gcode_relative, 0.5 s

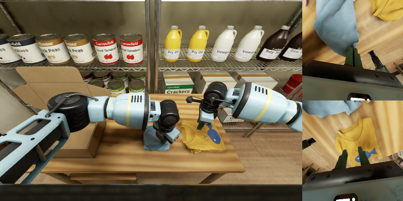R 449 -246 941, 0 0 -100, 95 -30 1, 33. L 377 -61 911, 1 0 -100, -74 -67 0, 2. Base. Head 0 44. Camera 106 0 1438, 72 0 -69, 0 -100 0

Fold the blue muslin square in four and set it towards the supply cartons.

T1 G91 G1 X-9.6 Y8.7 Z-4.7 A0.0 B-0.1 C2.2 S32.8
T2 G91 G1 X-0.8 Y34.3 Z17.6 A-0.2 B-0.1 C20.1 S3.6
